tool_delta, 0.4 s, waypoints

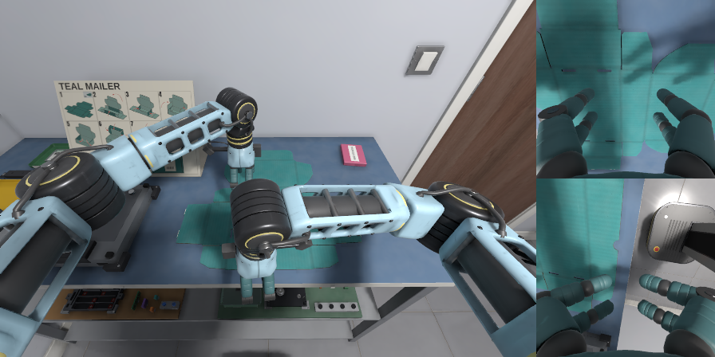R -28 438 186, -8 99 13, 14 14 -98, 29, tips 19 -22 109, 19 23 109, -19 23 109, -19 -23 109. L -66 443 431, 0 100 0, 0 0 100, 81, tips 19 49 131, 19 -48 131, -19 -48 131, -19 48 131. Base. Head 0 45. Camera 1379, 0 71 71, 100 0 0

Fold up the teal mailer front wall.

R499463521540512513501t500500500i500500500m500500500r500500500 L500500502500500500501t500500499i500500499m500500499r500500500 B500500500 E499500
